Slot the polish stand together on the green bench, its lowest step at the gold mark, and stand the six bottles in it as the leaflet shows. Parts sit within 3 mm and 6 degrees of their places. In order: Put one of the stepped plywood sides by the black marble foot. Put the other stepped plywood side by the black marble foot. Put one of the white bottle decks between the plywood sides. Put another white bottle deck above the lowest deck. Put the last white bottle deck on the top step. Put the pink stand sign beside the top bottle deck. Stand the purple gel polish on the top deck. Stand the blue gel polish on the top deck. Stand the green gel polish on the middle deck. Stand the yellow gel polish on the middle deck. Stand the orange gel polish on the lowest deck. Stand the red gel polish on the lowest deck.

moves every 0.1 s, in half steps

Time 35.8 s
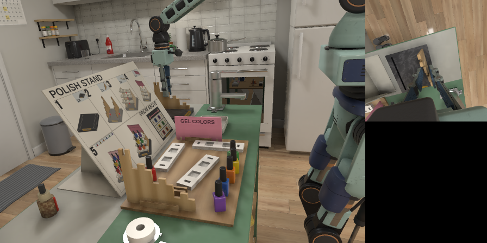C521 R476562528501600501531499595022e548460491

R519410468
R524412449
R525426427
R523444412
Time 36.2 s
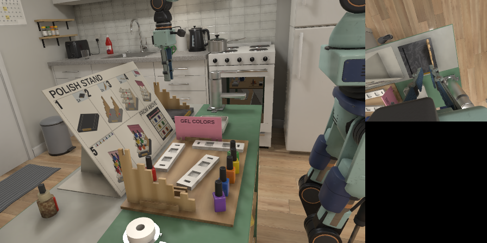C521 R480544517501600501531499595022e554440485

R517460401
R512472395
R504482391
R502486393
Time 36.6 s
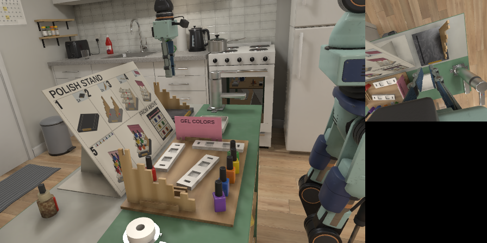C521 R483537494501600501531499595022e558428473

R498492393
R496494390
R494498390
R494500392
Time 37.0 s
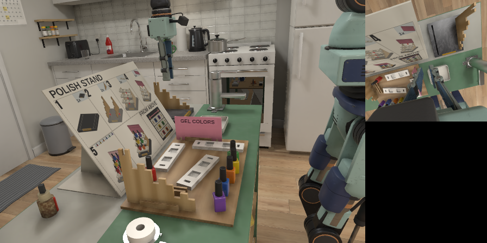C521 R482536471501600501531498595022e558424462

R492502392
R489504393
R489506393
R489506393
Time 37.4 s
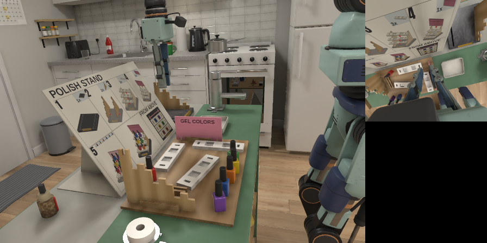C521 R480536447501600501531498595022e556425451

R490508391
R490510391
R488510393
R488512391
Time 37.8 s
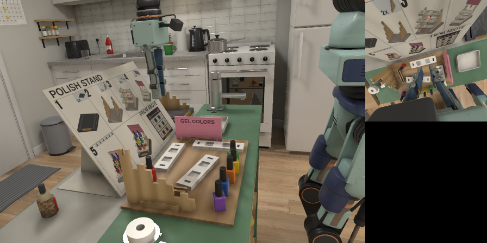C521 R478538423501600502531498595022e553429440

R489514393
R491516394
R489518393498498502500
R489520393
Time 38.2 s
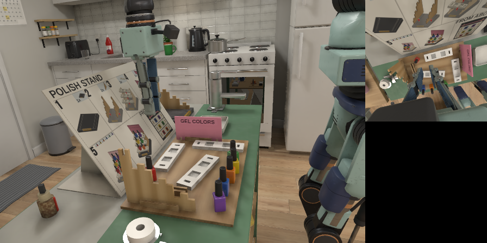C521 R475542399501600501531498595022e550437428

R491522396
R495526400
R495528410
R496530420
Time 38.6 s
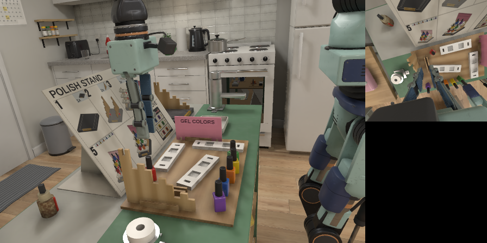C521 R474547377501600501530498595022e547450415

R497528441
R498528457
R499526478
R499522492
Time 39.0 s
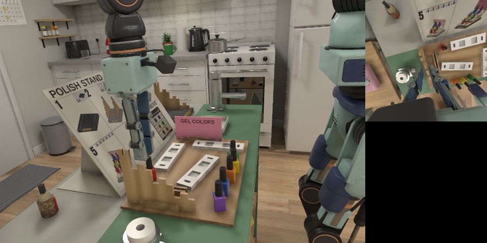C521 R473553367501600501530498595022e546459409

R498510498
hold
R500500500
hold
R500502500
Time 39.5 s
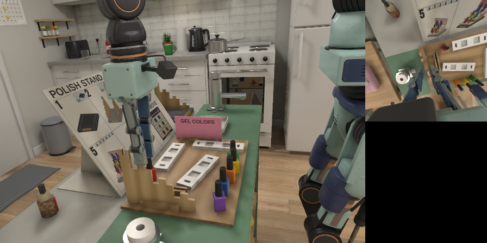C521 R473555367501600501530499595022e545460409

R500514500
R500530500
R500542498
R500548498
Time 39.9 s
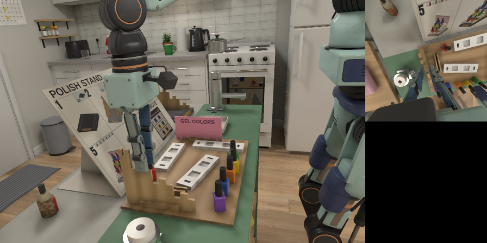C521 R473560367501600501530499595022e545463409

R500544500
R498536500
R500528500
R500518500
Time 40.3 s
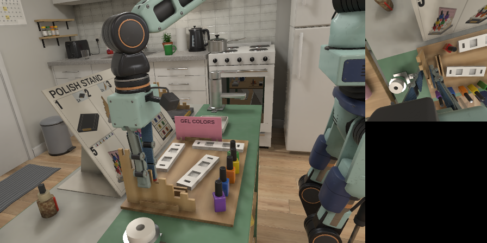C521 R473569367501600501530499595022e544468408

R500508500
R500502500
R500500500500500500478
hold
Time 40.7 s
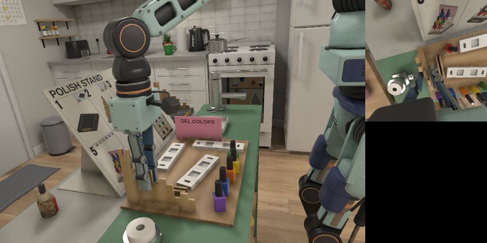C521 R473570367501600501530499595019e544469408

hold
hold
hold
hold
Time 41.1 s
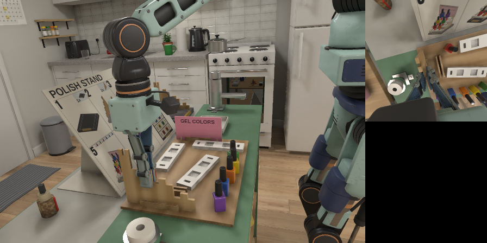C521 R473570367501600501530499595005e544469408

hold
hold
R500482500
R500462502
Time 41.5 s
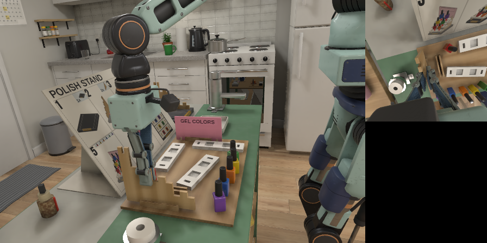C521 R473567367500600501530499595005e544468408

R502440512
R508430527
R515428549
R520434572e516410553
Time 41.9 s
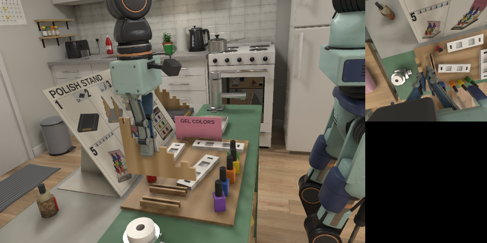C521 R475553375500600501530499595005e546454413

R523446588e517414561
R527460593
R528470597
R528476597
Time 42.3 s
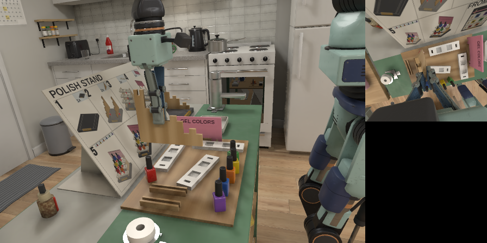C521 R481544395500600500530500595005e551436426

R529482601
R529486601
R529490601
R528492599
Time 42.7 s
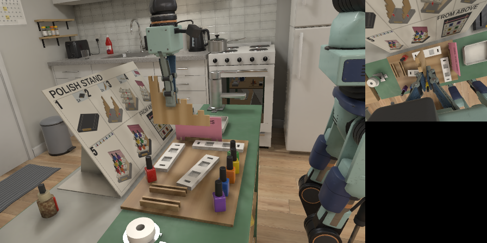C521 R488542418500600500530500595005e557425438

R527496603
R525498605
R523500603
R519502602
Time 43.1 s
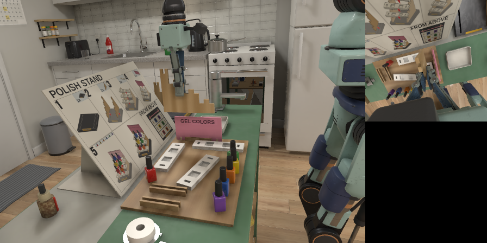C521 R493541440501600500530500595005e562419448

R517504604
R513508605
R507510602502502500500
R501512605
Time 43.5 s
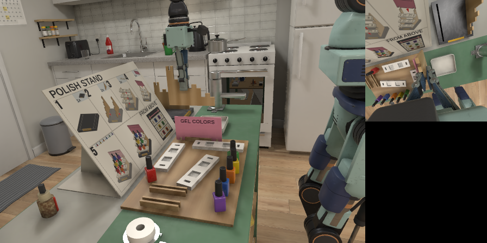C521 R496543463501600500531499595005e564419458

R489516601
R479520600
R464524596
R451528586
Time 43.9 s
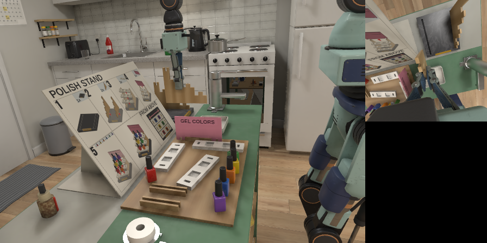C521 R491547483501600500531499595005e560425469

R437534572
R426536560
R423538543
R427536530
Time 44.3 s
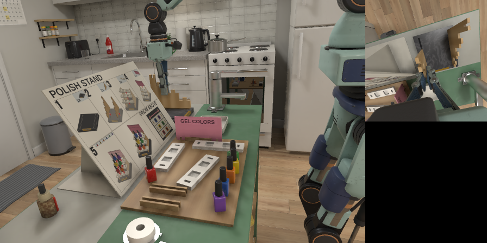C521 R474556497502600500531499595005e549443476

R441534516
R454532509
R471528504
R486524502
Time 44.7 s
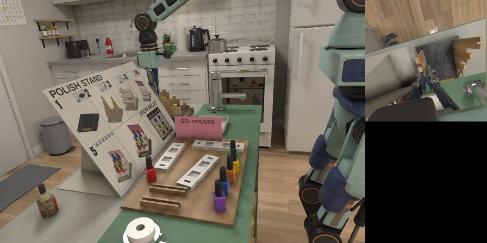C521 R466562499502600501531499595005e542457477

R496514499
R498506500
hold
hold
hold
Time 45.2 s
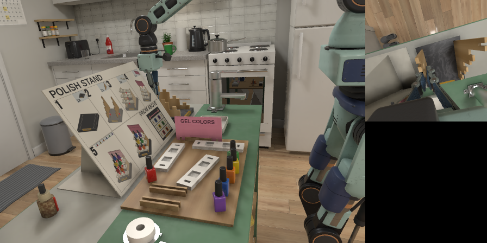C521 R465564499501600501531499595005e542459477

R500502500
R500506500498500500500
R500510500
R500510500
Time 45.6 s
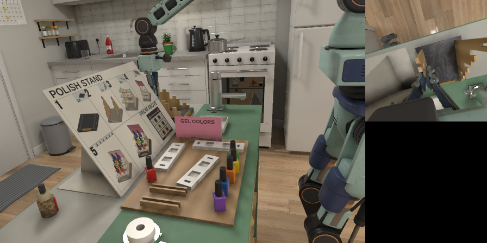C521 R465566499501600500531500595005e542460477

R500510500
R500510500
R500512500
R500510500
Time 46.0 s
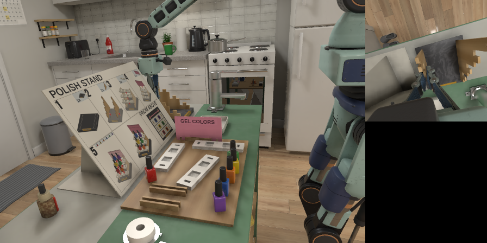C521 R465568499501600500531500595005e541461477

R500510500
R500510500
R500508500
R500506500
hold
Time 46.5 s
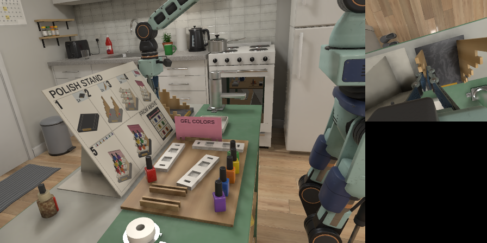C521 R465570499501600500531500595005e541462477

hold
R500500500
hold
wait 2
R500502500500500500516
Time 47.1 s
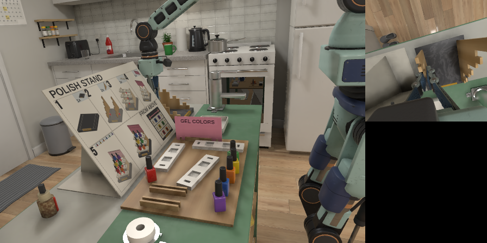C521 R465570499501600500531500595005e541462477

hold
hold
hold
R500498500
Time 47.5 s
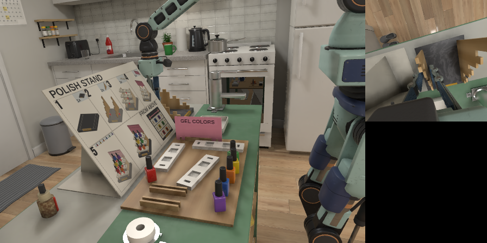C521 R465570499501600500531500595022e541462477

hold
hold
hold
R502486500
R504466499
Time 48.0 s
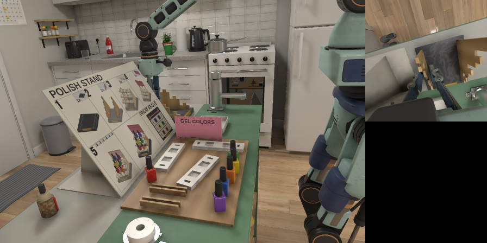C521 R465569499501600500531500595022e541461477

R515440494
R530424488500500500530
R550420479
R565426467
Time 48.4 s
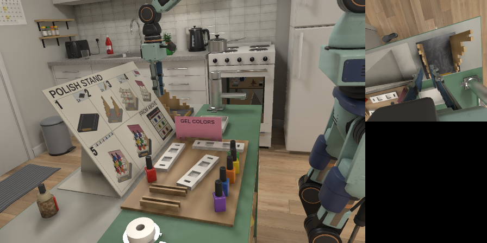C521 R470556497500600500531499595023e548445476

R575438455
R579454443
R577470432
R574482422
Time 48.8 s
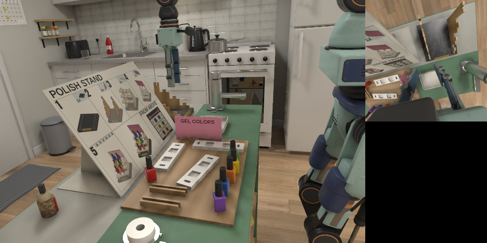C521 R487544487500600500531500595052e560424469

R567492415
R562500412
R556508407
R554514405
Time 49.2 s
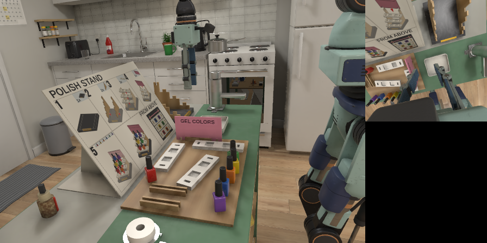C521 R503543465500600500531499595052e569415459

R552518407
R550522408
R548526410
R549530412
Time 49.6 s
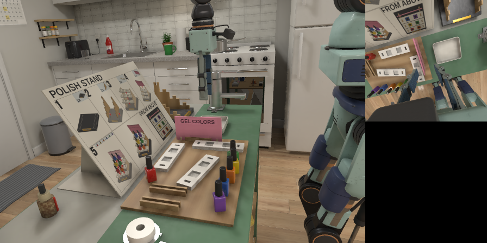C521 R514547445501600501531499595052e572412450

R546532424500502500500
R540534435
R529534452
R521532467
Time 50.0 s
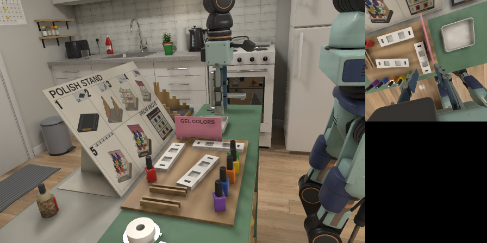C521 R522555430500600501532499595052e571413442

R513526482
R505520493
R500512500
hold
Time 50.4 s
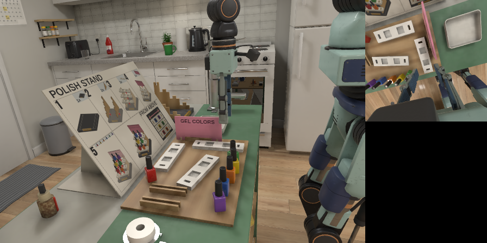C521 R524560428501600501532499595052e568415440

hold
hold
R498516500
R498534500
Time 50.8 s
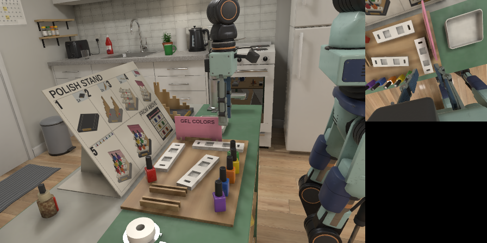C521 R524562428500600501532499595052e567416440

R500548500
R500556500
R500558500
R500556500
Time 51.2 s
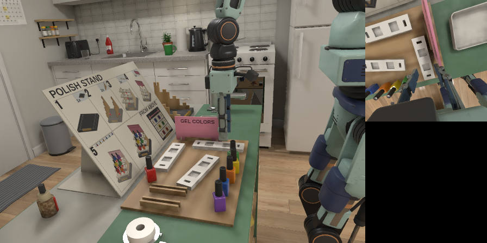C521 R524574428501600501532499595052e559423438

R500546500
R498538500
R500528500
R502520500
